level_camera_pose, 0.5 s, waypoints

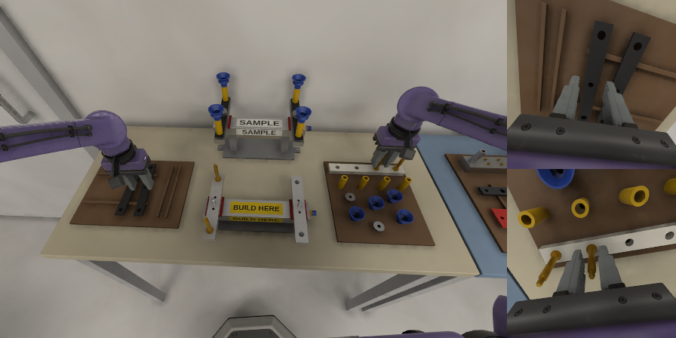R 385 558 456, 0 100 0, -100 0 4, 24. L -319 561 377, 0 100 0, -100 0 -5, 37. Base. Camera 1463, 0 79 61, 100 0 0
R596639364500600500400500504024 L420640344500600500400500495037 B500500500

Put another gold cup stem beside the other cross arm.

R596640364500600500400500504000
